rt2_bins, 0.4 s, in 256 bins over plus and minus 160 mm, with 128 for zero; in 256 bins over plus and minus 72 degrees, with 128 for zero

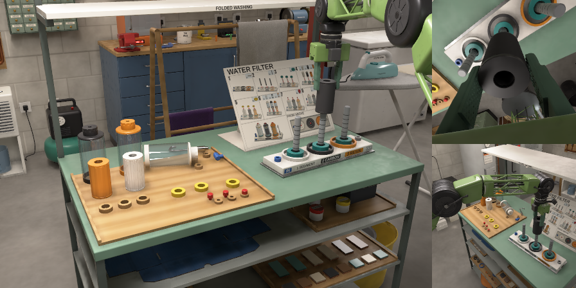R 1042 -238 241, 0 0 -100, -17 -98 0, 55. Base. Camera -68 567 592, 86 -34 -38, -36 -93 0

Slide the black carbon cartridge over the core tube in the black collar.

0 128 128 92 128 128 128 149 128 128 128
